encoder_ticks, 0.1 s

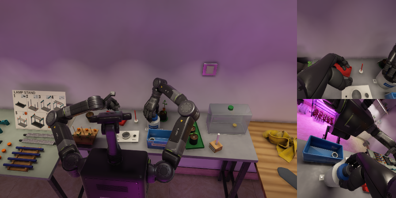R joints 128 24 -117 68 -26 101 69, 487 -131 131, 0 0 -100, -87 49 0, 50, tips 16 14 124, 21 80 125, 4 80 125, -12 76 122, -27 78 110. L joints 107 40 -56 126 74 -102 109, 447 88 224, 17 -47 -87, -94 -35 0, 31, tips 15 -24 124, 23 -70 126, 6 -70 125, -10 -40 66, -21 -39 60. Torso joints 184. Base. Camera -469 -251 1089, 76 12 -64, 11 -99 -5
3503,2318,713,2823,1749,3197,2833,50,16,14,124,21,80,125,4,80,125,-12,76,122,-27,78,110,3270,2505,1407,3477,2885,886,3285,31,15,-24,124,23,-70,126,6,-70,125,-10,-40,66,-21,-39,60,184,0,0,2048

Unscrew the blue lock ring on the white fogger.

3484,2234,731,2770,1660,3351,2572,33,19,56,111,20,54,120,4,67,122,-12,74,122,-27,77,110,3271,2506,1408,3479,2886,886,3286,31,15,-24,124,23,-70,125,6,-70,125,-10,-40,66,-21,-39,60,184,0,0,2048
